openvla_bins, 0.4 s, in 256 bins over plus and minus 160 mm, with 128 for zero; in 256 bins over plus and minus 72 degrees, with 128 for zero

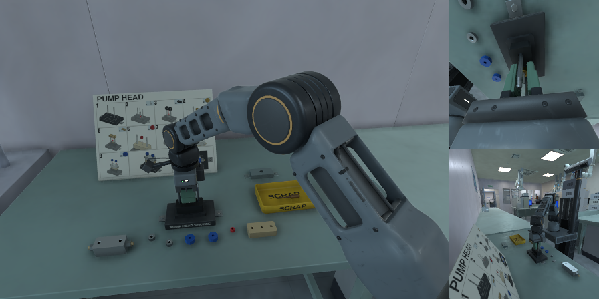R -101 129 722, 2 87 49, -10 -49 87, 14. Base. Camera 544, -2 -87 -49

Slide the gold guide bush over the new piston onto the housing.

129 134 131 128 128 128 0 128 128 128
